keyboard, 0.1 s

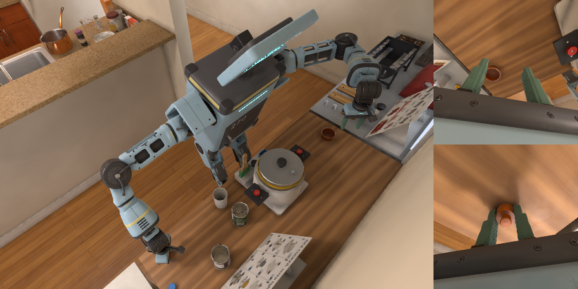R -298 1190 314, 0 100 1, 4 1 -100, 27. L 544 900 777, 0 100 0, -100 0 4, 56. Base. Camera 1209, -5 79 62, 100 7 0

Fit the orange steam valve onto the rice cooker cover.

R> d3 r13 w1 x27
